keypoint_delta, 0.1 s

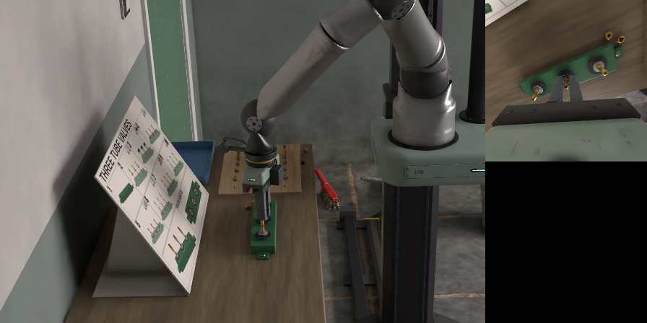R -4 847 1550, 0 100 0, 36 0 93, 11. Base. Camera 893, -2 42 91, 100 6 0

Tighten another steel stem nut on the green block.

R500501500491500512509500489 B500500500
